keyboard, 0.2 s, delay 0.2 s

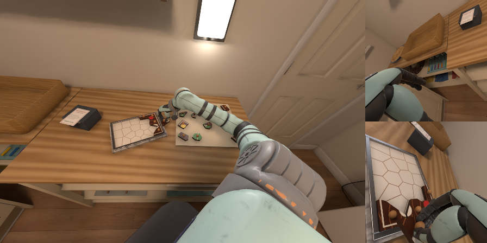R -55 489 456, 0 100 0, -88 0 47, 7, tips 13 29 104, 20 49 105, 5 48 105. L -519 275 -130, 0 100 0, 67 0 -74, 81, tips 13 10 103, 18 -89 104, 3 -90 105. Base. Head -42 42. Camera 578, 7 73 68, 100 -9 0

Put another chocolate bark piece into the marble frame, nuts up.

R> a21 f5 s5 q7 x7
